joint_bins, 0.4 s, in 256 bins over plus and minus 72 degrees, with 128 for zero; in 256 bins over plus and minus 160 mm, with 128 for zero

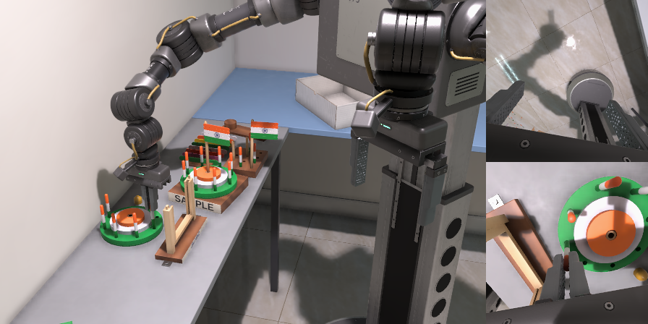R joints 59 43 -85 76 -68 -17 90, 508 -379 93, 0 0 -100, 48 -88 0, 7. L joints -41 137 44 104 -74 31 141, 495 394 505, 0 0 -100, 0 -100 0, 110. Torso joints 890. Base. Camera 1019 827 908, -49 -73 -47, -83 56 -2

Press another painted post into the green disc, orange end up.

127 127 128 125 130 128 126 1 128 128 128 128 128 128 128 255 128 128 128 128
